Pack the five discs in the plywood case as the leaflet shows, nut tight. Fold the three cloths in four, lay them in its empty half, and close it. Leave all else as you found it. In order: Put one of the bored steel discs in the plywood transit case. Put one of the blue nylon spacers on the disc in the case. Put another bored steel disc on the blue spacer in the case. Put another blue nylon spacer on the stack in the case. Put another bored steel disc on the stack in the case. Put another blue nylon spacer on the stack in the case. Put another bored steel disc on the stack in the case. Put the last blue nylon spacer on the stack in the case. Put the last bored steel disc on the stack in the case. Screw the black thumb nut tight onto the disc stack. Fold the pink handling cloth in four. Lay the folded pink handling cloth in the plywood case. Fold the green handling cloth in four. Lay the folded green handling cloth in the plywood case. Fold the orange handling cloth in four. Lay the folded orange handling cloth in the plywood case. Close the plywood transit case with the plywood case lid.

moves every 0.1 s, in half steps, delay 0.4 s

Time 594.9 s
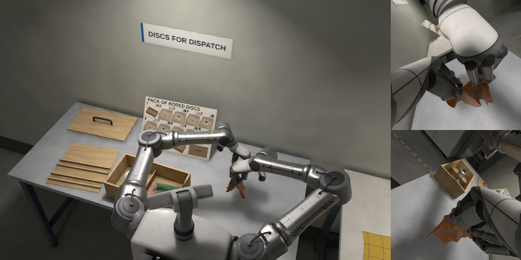C543 R554838528503599512403500522000t517544634i525553635m508552636r488551631e624755456 L558838547497599488402500522000t517461635i525445636m506445635r489449631e448788538

Rt504530486 Lt504465484
Rt504530486 Lt504465484
Rt504530486 Lt504465484
Rt504530486 L501498498t504465484
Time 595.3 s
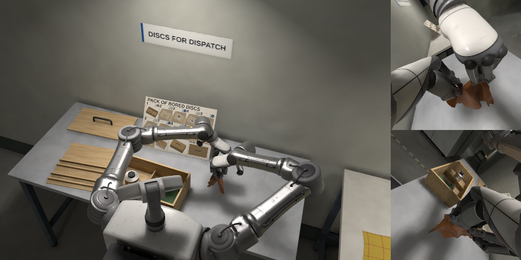C543 R535838535503599512403501522000t517544634i525553635m508552636r488551631e608755461 L540838554498599488402500522000t517461635i525445636m506445635r489449631e433788544

Rt504530486 Lt504465484
Rt504530486 Lt504465484
Rt504530486 Lt504465484
Rt504530486 Lt504465484
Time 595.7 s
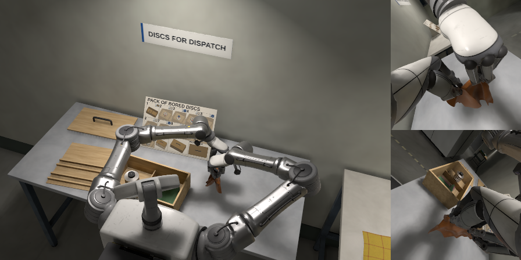C543 R536838535503599512403500523000t517544634i525553635m508552636r488551631e608755461 L540838553497599488402500522000t517461635i525445636m506445635r489449631e433788544

Rt504530486 Lt504465484
Rt504530486 Lt504465484
R497498498t504530486 L497498498t504465484
Rt504530486 Lt504465484
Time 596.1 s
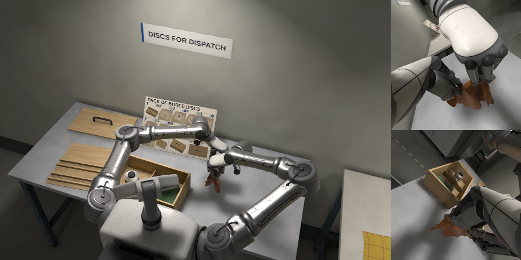C543 R535838535503599512403500522000t517544634i525553635m508552636r488551631e608755461 L539838554497599488402500522000t517461635i525445636m506445635r489449631e432788544

Rt504530486 Lt504465484
Rt504530486 Lt504465484
Rt504530486 Lt504465484
Rt504530486 Lt504465484
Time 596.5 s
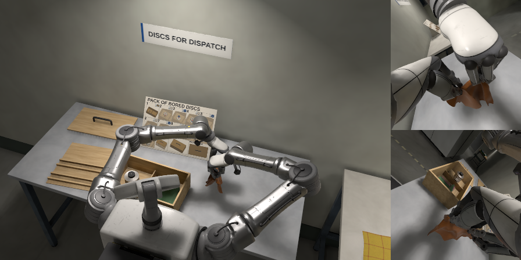C543 R535838535503599512403500522000t517544634i525553635m508552636r488551631e608755461 L540838553497599488402500522000t517461635i525445636m506445635r489449631e432788544

Rt504530486 Lt504465484
Rt504530486 Lt504465484
Rt504530486 Lt504465484
Rt504530486 Lt504465484
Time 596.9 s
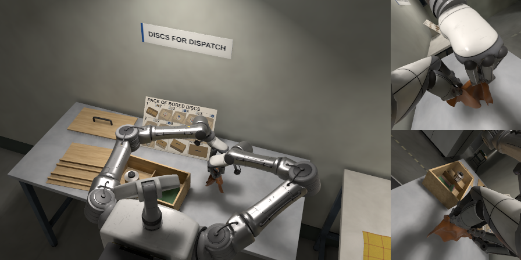C543 R535838535503599512403500522000t517544634i525553635m508552636r488551631e608755461 L540838553497599488402500522000t517461635i525445636m506445635r489449631e432788544

Rt504530486 Lt504465484
Rt504530486 Lt504465484
Rt504530486 Lt504465484
Rt504530486 Lt504465484
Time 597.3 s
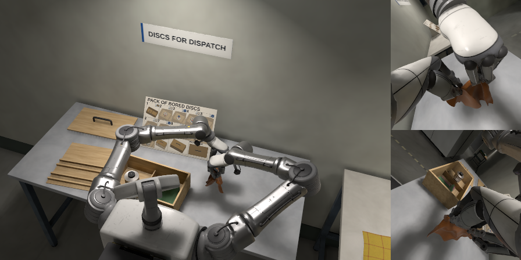C543 R535838535503599512403500522000t517544634i525553635m508552636r488551631e608755461 L540838553497599488402500522000t517461635i525445636m506445635r489449631e432788544

Rt504530486 Lt504465484
Rt504530486 Lt504465484
R494498494t504530486 L496498495t504465484
R488500489500502500500t504530486 L491498488500504500500t504465484
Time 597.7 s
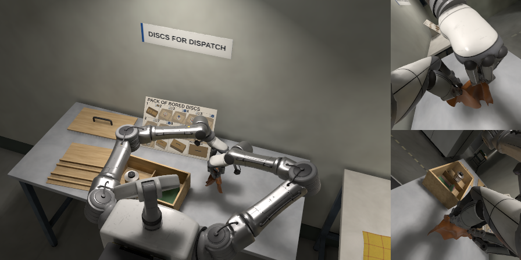C543 R535838535503599512403500522000t517544634i525553635m508552636r488551631e608755461 L540838553497599488402500522000t517461635i525445636m506445635r489449631e432788544

R481500477500506500500t504530486 L484500475500506500500t504465484
R471500467500510500500t504530486 L477500464500510500500t504465484
R463500460500512500500t504530486 L471502454501512498500t504465484
R459502458500512500500t504530486e487472502 L471502451499514497500t504465484
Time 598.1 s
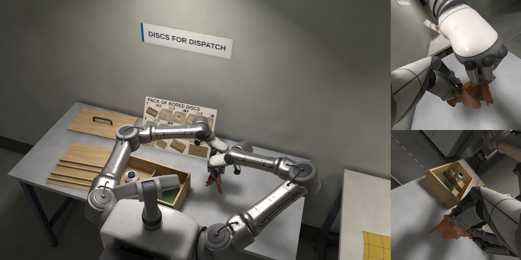C543 R535838534503599512403500523000t517544634i525553635m508552636r488551631e608755461 L539838553497599488403500522000t517461635i525446636m506445635r489449631e432788544

R458502457502512501500t504530486 L467502453498514499500t504465484
R456504456502512501500t504530486 L466504455498512499500t504465484
R455504458500510500500t504530486 L462506458498510499500t504465484e465506501
R455506462498506499500t504530486 L458506460498506496500t504465484e461504500
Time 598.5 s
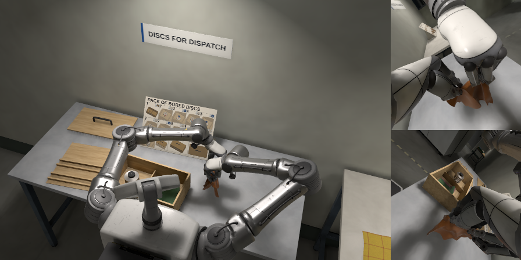C543 R529838528504599511404500530000t517544634i525553635m508552636r488551631e606749460 L535838545497599489404500529000t517461635i525446636m506445635r489449631e426789545

R451506465498502496500t503530486 L454504464498502496500t504465484
R449506468499500495500t503530486 L451506469496500495500t504465484
R449506473499500495500t503530486 L449506473497500494500t504465484
R448508477499500495500t503530486e470514545 L449506480497500494500t504465484
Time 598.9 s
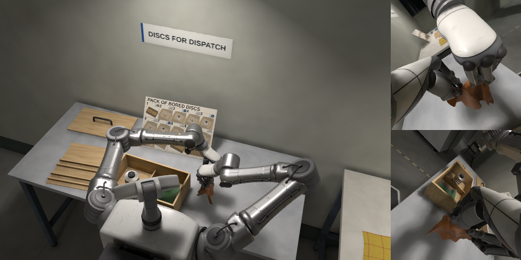C543 R520839519505599511407501537000t517544634i525554636m508552636r488551631e607752461 L528840536497599489407502537000t517461635i525446636m506445635r489449631e418790545

R446508485499500495500t503530486 L449508489497500494500t504465484
R446508494497500494500t503530486 L446510497497500494500t504465484
R445508503497500494500t503530486 L444510505497500494500t504465484
R444510509498500492500t503529486 L446508510497500494500t504465484
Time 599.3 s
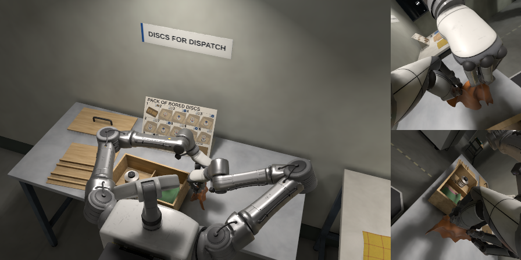C543 R510841513509599510407505537000t517544634i525554636m508552636r488551631e603756468 L518841530502599487407507537000t517461635i525446636m506445635r489449631e406792543

R445510512498500492500t503529486 L446510513497500494500t504465484
R445510515499500495500t503529486 L447510516497500494500t504465484
R447510516499500495500t503529486 L446510518497502494500t504465484
R447510516499500495500t503529486 L448510519497502494500t504465484e455506481
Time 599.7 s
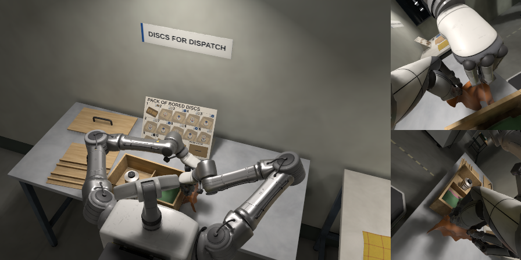C543 R499843512514599508408510537000t518544634i525554636m508552636r488551631e593758480 L507843530507599485408512537000t517461635i525445636m506445635r489449631e392795540

R448510519499500495500t503529486 L450512520497500494500t504465484
R448514519499500495500t503529486 L451514518t504465484
R451516518499500495500t503529486 L452516519498500496500t504465484
R451518518500500496500t503529486e438506531 L452518519498500496500t504465484
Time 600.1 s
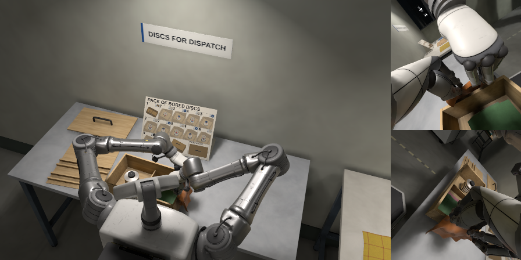C543 R489845515519598506408515536000t518544634i525554636m508552636r488551631e583758488 L497845533512598484409517537000t517461635i525445636m506445635r489449631e383797537

R453520517t503529486 L452522519499500497500t504465484
R453522517501500498500t503529486 L453524517499500497500t504465485
R456524516499500497500t503529486 L456524516t504465485
R456524516t503529486 L458524517t504466485
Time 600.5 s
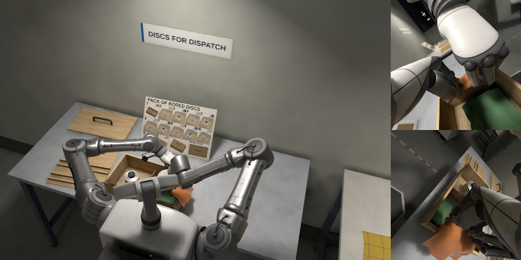C543 R477849520524597504409521536000t518545634i525554636m508552636r488551631e566759497 L485849537516597482409522536000t517461635i525445636m506445635r489449631e371799531

R456526516501502498500t503529486 L458526517500500500500t504466484m500510495e480504486
R458528517t503529486 L458528517t504466484
R459528516t503529486 L459528516t504466485
R462528515t503529486 L462526515t504466485
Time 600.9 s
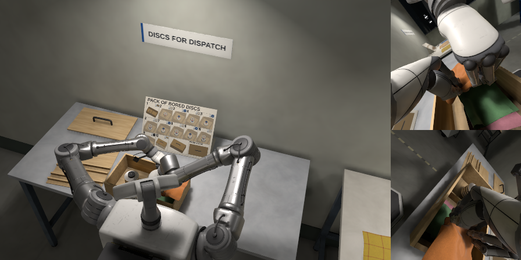C543 R466854524526596504410523536000t518545634i525554636m508552636r488551631e555763502 L475854541518596481410524536000t517460635i525445636m506444635r489449631e365801526

R468524512t503529486 L468524512500502500500t504466485
R477518508t503529486 L477518508t504465485
R489510503t503529486 L488512505t504465485
R498504499t503529486 Lt504465484
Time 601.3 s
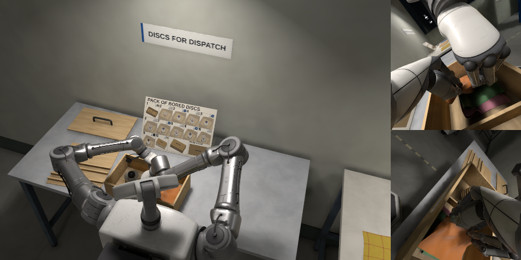C543 R457860528527596503410524536000t518545634i525554636m508552636r488551631e545769505 L466860545519596481410525536000t517460635i525445636m508444635r489449631e361802523

R501500498t503529486 Lt504465484i494521490m498511495
Rt503529486 Lt504465484
Rt503529486 Lt504465484
Rt503529486 L499498497t504465484m499512494
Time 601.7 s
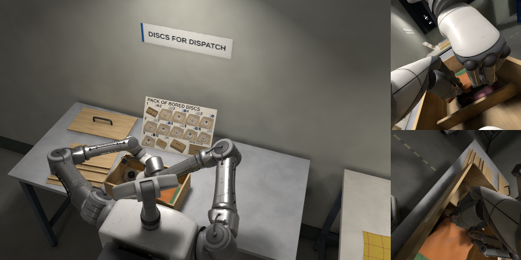C543 R452864530527596503410524536000t518545634i525554636m508552636r488551631e542772506 L461864547519596480410525536000t517460635i525444636m508444636r489449631e360803522

Rt503529486 Lt504465484
R505498496t503529486 L503498495t504465484
Rt503529486 Lt505465484
Rt503529486 Lt505465484
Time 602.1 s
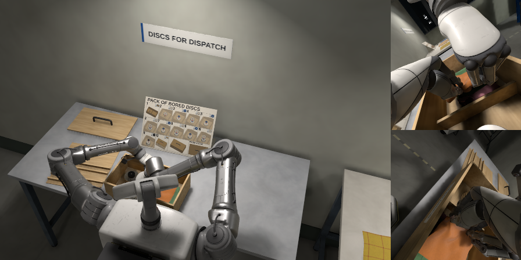C543 R452864530527596504410524536000t518545634i525554636m508552636r488551631e542772506 L461864547519596481410525536000t517460635i527445636m507444636r489449631e360803522

Rt503529486 Lt505465484
Rt503529486 Lt505465484
R501500498t503529486 Lt505465484
R501504498t503529486 L501504498t505465484
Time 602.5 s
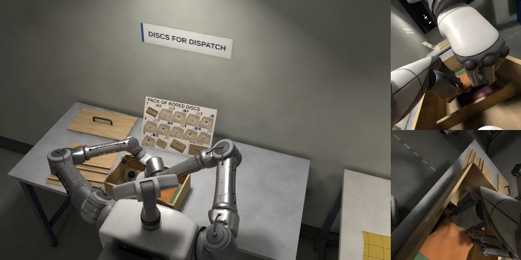C543 R453864530527596504410524536000t518545634i525554636m508552636r488551631e542772506 L461864547519596481410525536000t517460635i527445636m508444636r489449631e360803522

R499510497t503529486 L500510500t505465484
R499514497t503529486 L500512500t505465484
R500512500t503529486 L500512500500498500500t505465484
R501506498t503529486 Lt505465484
Rt503529486 Lt505465484
Rt503529486 Lt505465484
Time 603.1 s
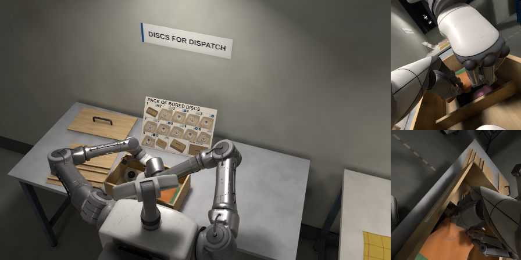C543 R453866530527596504410524536000t518545634i525554636m508552636r488551631e542774506 L461866547519596481410525536000t517460635i527445636m508444636r489449631e360805522

Rt503529486 Lt505465484
Rt503529486 Lt505465484
Rt503529486 Lt505465484
Rt503529486 Lt505465484
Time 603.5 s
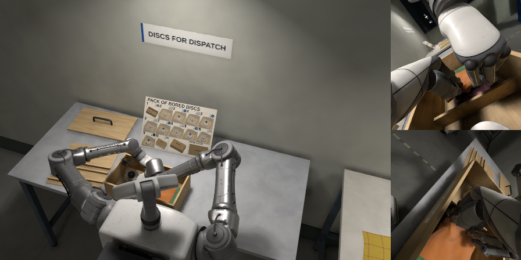C543 R453867530527596504410524536000t518545634i525554636m508552636r488551631e542775506 L461867547519596481410525536000t517460635i527445636m508444636r489449631e360805522

Rt503529486 Lt505465484
Rt503529486 Lt505465484
Rt503529486 Lt505465484
Rt503529486 Lt505465484
Rt503529486 Lt505465484
R501498498500498500500t503525488i496483492m498493495r500502500 Lt504469486i494517492m498509495r500498500
Rt500509495i499499499m499504498r500509500 Lt501485494i498501499m499499498r500492500
R500500496500500500500t498490499i501513500m499513499r500522502 Lt499505498i500488500m499488499r500478502
Rt497483501i501517500m500522502r500517501 Lt498513499i501485500m500483500r500483501
Rt497480502i500516499m498518501r500508499 Lt497517501i500481500m500484500r500492499
Rt498490501i500509499m499510500r500505499 Lt498510501i500491499m500492500r500495499
Rm499508500 Lt500503500i500498499m500499500r500496499
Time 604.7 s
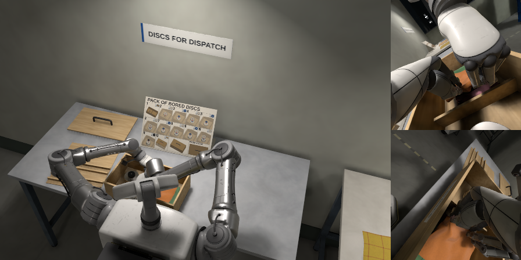C543 R453867530527596504410524536000t518545633i524558636m508555635r488557631e541775506 L461867547519596481410525536000t517458634i524442637m506442636r489443631e360805522

Ri500499500
Ri500499500m500506501 Li500501500
Rm500506502
hold
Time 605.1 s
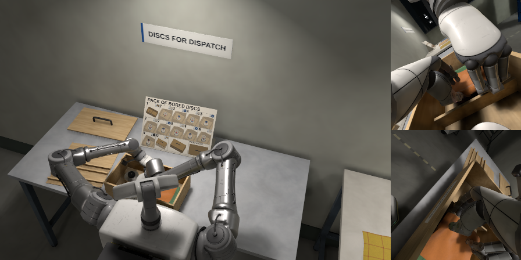C543 R452867530527596504410523536029t515527634i525574635m506571634r488572631e542775506 L461867547519596481410525536032t515473634i525425636m506425635r489428632e360805522

R501500498m500507502
Rm500507502
hold
R501496498500500500500m501507503e496490500 L501492498502500501500
R501486498501500503500 L503482499502502504500
R498474499501500505500m501506502 L501466498502502508500
R499460497502500508500m500501500 L501452498505500512500e506460513
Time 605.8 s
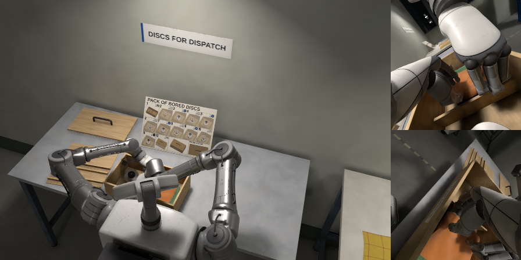C543 R453867530527596504410523536029t515527634i525573635m506572634r488574632e542775506 L461867547519596481410525536030t515472634i525426635m506427635r489426631e360805522

R502450497503500511500m500496499 L501442498506500513500
R504446498505500512500m499495498 L500440500505500515500
R505450499505502512500 L496446502504496514500
R511454497503504511500 L491458508504488509500
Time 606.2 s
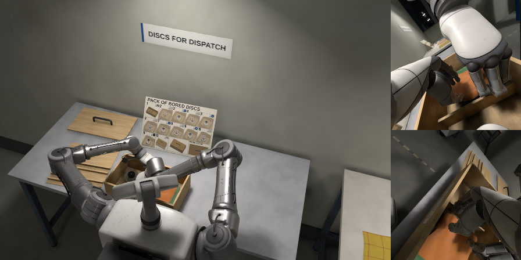C543 R452862530523597505409520536032t515527634i525573635m507579637r488574632e544772506 L461861548514597482409519537030t515472634i525426635m506427635r489426631e360800523

R518458497501508510500m500499500 L487468511505482507500
R526464494501512510500 L486474513504478505500
R533470494499516509500 L484476516504478505500
R538472494499518506500 L486478517504478505500
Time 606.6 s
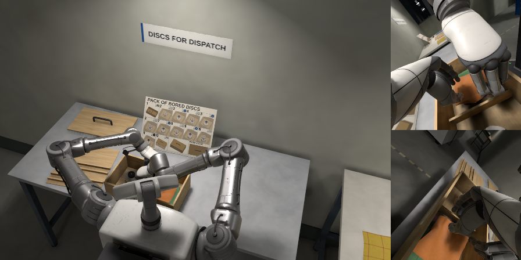C543 R453852530515599507408511538030t515527634i525573635m506574635r488574632e551769504 L459851549505599486406510533030t515472634i525426635m506427635r489426631e360792524

R538470494499518506500 L484480516504478505500
R538472494500516507500 L484480516504478505500
R538474494499516509500 L484478516503480506500
R541474493499518509500e547496478 L485478514505480507500
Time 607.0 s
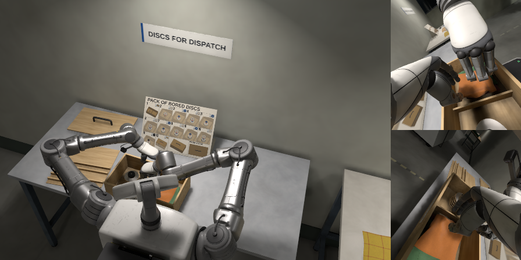C543 R459845530509599506412505548030t515527634i525573635m506573635r488574632e561768501 L456846553503599490402505518030t515472634i525426635m506427635r489426631e356786521

R542476494499518506500 L485480514506478506500
R544478495498516503500 L484480516504478505500
R544480495496516502500 L483478518505478503500
R548482497496518502500 L483478518505478503500
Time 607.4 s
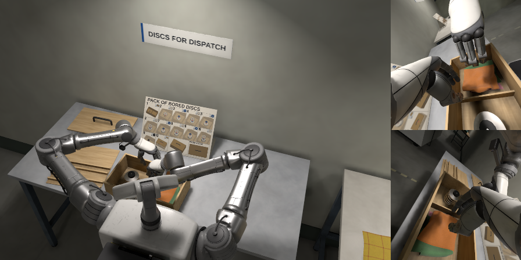C543 R467839529503600505419500559030t515527634i525573635m506573635r488574632e572768497 L452842557500600493400501503030t515472634i525426635m506427635r489426631e353782518

R549482498497518501500 L483480518504478500500
R553482500497518501500 L484480521505478499500
R551484499497518501500 L484480521505478499500
R549486498497516501500 L485480519504480500500
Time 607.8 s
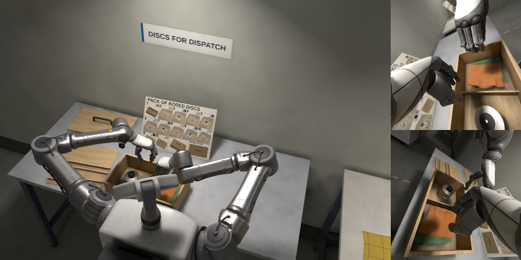C543 R476835529501600503427499568030t515527634i525573635m506573635r488574632e580767492 L448837561499600496401498486030t515472634i525426635m506427635r489426631e350778515

R542486499497514501500 L487484515504482500500
R532488497497510501500 L490486510504488500500
R518494497498506499500 L495492504503492499500
R508496498
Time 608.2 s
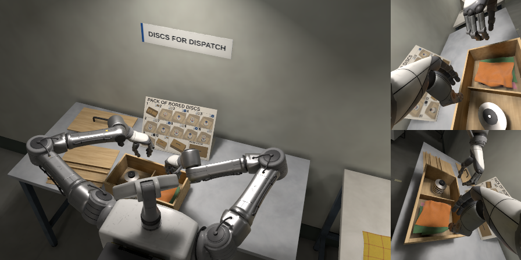C543 R487832529500600501436499577030t515527634i525573635m506573635r488574632e588765486 L444834566500600498404499470030t515472634i525426635m506427635r489426631e348775512

hold
L499498497
hold
B500502500
